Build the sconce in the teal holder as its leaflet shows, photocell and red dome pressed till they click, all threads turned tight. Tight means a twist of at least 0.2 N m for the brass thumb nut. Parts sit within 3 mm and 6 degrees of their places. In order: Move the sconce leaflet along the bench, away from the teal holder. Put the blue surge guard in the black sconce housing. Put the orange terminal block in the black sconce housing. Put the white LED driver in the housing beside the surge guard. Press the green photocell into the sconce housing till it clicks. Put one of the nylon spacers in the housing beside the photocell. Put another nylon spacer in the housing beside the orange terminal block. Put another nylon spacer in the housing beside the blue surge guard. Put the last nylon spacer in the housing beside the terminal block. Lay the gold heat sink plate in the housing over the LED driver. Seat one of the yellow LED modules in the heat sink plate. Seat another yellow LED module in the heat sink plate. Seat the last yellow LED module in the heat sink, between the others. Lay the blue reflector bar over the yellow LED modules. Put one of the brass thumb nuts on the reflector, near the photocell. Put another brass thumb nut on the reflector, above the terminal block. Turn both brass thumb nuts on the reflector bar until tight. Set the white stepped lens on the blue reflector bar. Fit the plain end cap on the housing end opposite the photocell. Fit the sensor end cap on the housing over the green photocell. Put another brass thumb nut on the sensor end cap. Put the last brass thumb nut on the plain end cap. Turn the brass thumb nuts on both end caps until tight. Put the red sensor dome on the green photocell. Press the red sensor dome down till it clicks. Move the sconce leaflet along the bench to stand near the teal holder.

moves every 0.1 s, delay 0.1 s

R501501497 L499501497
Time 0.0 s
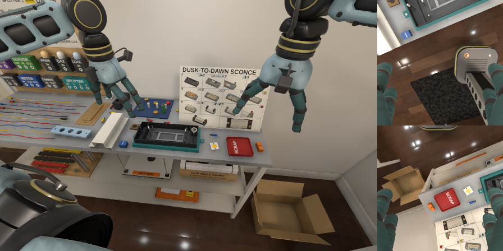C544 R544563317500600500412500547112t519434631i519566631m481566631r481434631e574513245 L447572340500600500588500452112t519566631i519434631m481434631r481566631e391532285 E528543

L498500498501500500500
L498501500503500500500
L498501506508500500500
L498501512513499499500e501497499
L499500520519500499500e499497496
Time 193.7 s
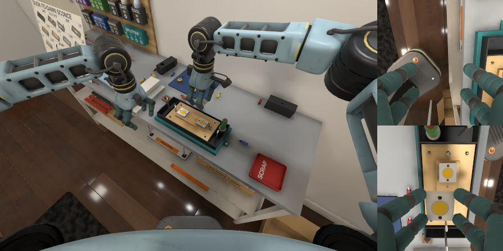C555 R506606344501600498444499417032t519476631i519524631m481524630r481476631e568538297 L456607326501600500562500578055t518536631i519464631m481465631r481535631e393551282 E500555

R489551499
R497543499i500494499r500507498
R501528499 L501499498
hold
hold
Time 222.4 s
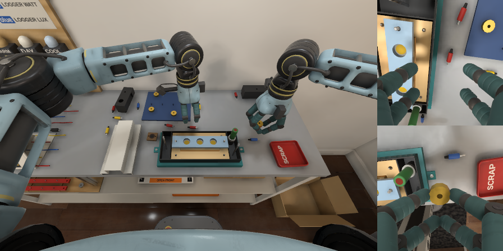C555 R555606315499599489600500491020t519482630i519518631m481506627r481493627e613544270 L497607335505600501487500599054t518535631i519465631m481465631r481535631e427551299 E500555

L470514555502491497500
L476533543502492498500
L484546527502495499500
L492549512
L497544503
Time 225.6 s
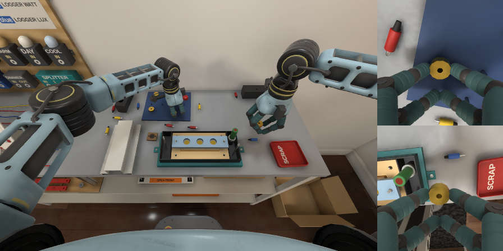C555 R555606315499599489600500491020t519481631i519517630m481506627r481493627e613544270 L485638358510599503474500596020t518518630i519482630m481494627r481507627e432567298 E500555

R474487493t500511496i500485494 L499479498500499500500
R459481489e483487519 L499465493500497500500t500494498i500511497m500499500r500501500
R450480486e476484524 L500456485500495500500t500496499i500507499m500495502r500505502
R445493484e473488527 L502450472500490499500i500508498r500504502
R447511485e470496529 L503449459500485500500t500495499i500510497m500499501r500501501
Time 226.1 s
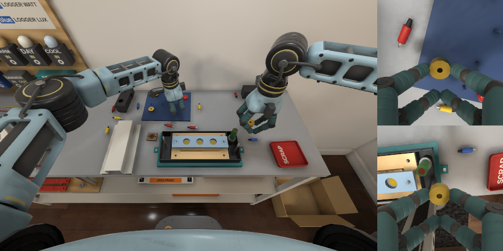C555 R544601312500599490600500491020t519481631i519517630m481506627r481493627e608540275 L485628357510599504471499596021t518518630i519481631m481492628r481508627e428562298 E500555

R461531488500500501500e476507524 L504449449499480500500t500493498i500512496m500502499r500498499
R477543493e484513517 L505450443499478500500t500492497i500513495m500504498r500496498
R491544497 L505451440498476500500t500491497i500515495m500505498r500495498
R498539498 L505456439498476500500t500490497i500516494m500505498r500495498
R500525499 L505475440498477500500
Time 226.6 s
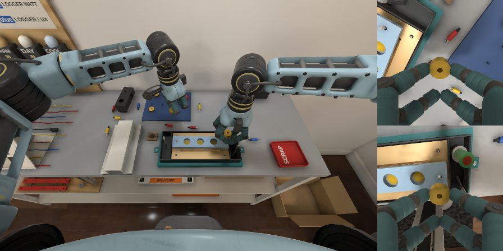C555 R530612308500599489600499492020t519482631i519517630m481506627r481493627e599542285 L488607337509599507446499584020t518518631i519482631m481493627r481507627e415552296 E500555

L505500445498479500500
L503526461498485500500e497507499
L502542478e501513501
L500546491499497500500e502517502
L500540497
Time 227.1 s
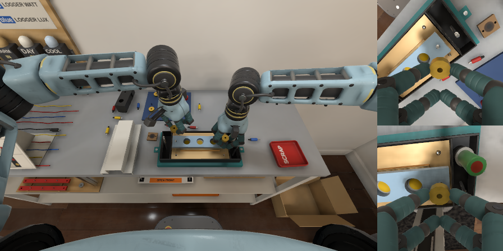C555 R529618309499599490600500492020t519482631i519517630m481506627r481493627e598544286 L489608318507599508425500567020t518518631i519482631m481494627r481507627e411550294 E500555

L500525498
hold
hold
Lt500494498i500511496m500499500r500501500
Lt500497499i500507498m500495502r500505502
